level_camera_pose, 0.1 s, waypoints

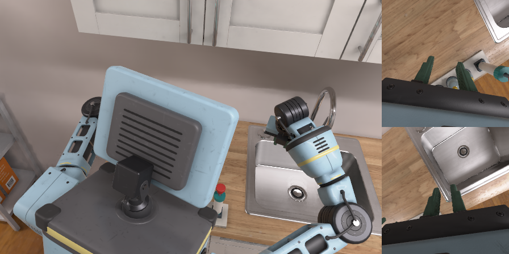R 323 731 669, 16 94 30, 90 -1 -44, 22. L 31 860 699, 27 95 18, 56 0 -83, 46. Base. Camera 1040, 2 70 71, 100 -2 0
R581683417516594530590499456022 L508715425527595518556500417046 B500500500

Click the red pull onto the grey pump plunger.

done
